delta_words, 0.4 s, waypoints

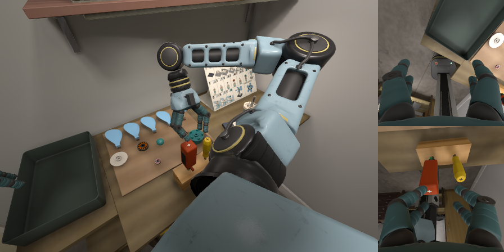R 14 344 319, 26 88 -40, 86 -2 52, 50, tips 18 -33 131, 19 33 131, -19 33 131, -19 -33 131. L -426 322 91, 0 100 0, 47 0 88, 112, tips 19 66 131, 19 -66 131, -19 -66 131, -19 66 131. Base. Head -62 45. Camera 1401, 0 71 71, 100 0 0

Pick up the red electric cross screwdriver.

R left 18 down 6 near 27 tipnear 1 ccw 4 open 1t500499500i500501500m500500500r500499500 L right 0 B500500500
